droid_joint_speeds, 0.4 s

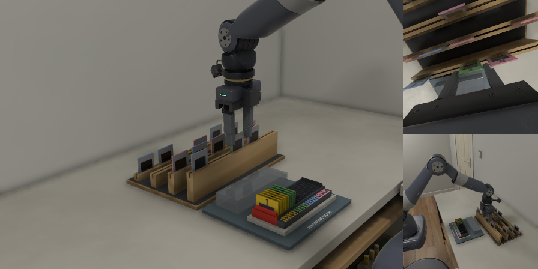R joints 2 53 66 0 61 -14, 615 -24 110, 0 0 -100, 20 -98 0, 56. Torso joints 540. Base. Camera -107 641 458, 75 -58 -33, -62 -78 -3

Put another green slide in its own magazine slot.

[0.00, 0.01, -0.01, 0.00, 0.01, 0.00, 0.58, 0.000, 0.000, 0.000, 0.000]
